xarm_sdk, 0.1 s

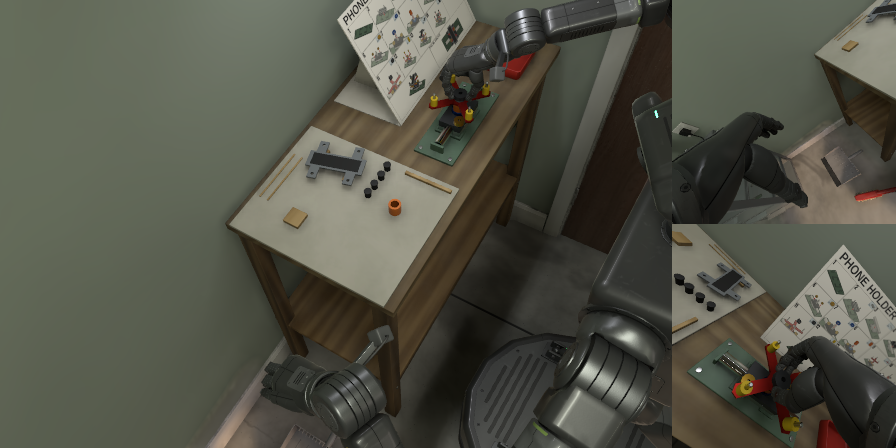R 530 -318 920, 4 0 -100, 99 16 4, 22, tips 15 28 124, 24 64 125, 6 66 125, -10 41 57, -22 41 52. L 395 428 987, 0 0 -100, -100 0 0, 96, tips 15 12 123, 21 -106 124, 4 -106 125, -13 -107 122, -28 -104 102. Base. Camera 114 592 1926, 38 -40 -84, -82 -57 -10
right.set_servo_cartesian([529.9, -317.6, 920.4, 177.9, 0.5, 99.1])
right.set_gripper_position(197)
right.move_thumb(15.2, 27.9, 124.0)
right.move_index(23.6, 64.1, 125.4)
right.move_middle(5.8, 66.3, 125.4)
right.move_ring(-9.7, 40.9, 57.3)
right.move_little(-21.5, 40.5, 52.1)
left.set_servo_cartesian([395.4, 428.5, 987.2, 179.9, -0.1, -90.0])
left.set_gripper_position(850)
left.move_thumb(15.0, 12.0, 123.1)
left.move_index(21.1, -105.6, 124.2)
left.move_middle(4.0, -106.2, 125.3)
left.move_ring(-12.6, -106.9, 121.5)
left.move_little(-28.2, -104.4, 102.2)
base.move(0.0, 0.0, 0.0)

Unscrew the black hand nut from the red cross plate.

right.set_servo_cartesian([531.0, -319.6, 920.7, 177.7, 0.0, 118.3])
right.set_gripper_position(64)
right.move_thumb(14.1, 42.6, 119.8)
right.move_index(22.4, 56.5, 123.2)
right.move_middle(5.8, 58.3, 122.5)
right.move_ring(-9.8, 41.1, 57.1)
right.move_little(-21.2, 40.6, 51.8)
left.set_servo_cartesian([395.3, 428.3, 987.4, 179.9, 0.0, -90.0])
base.move(0.0, -0.2, 0.0)
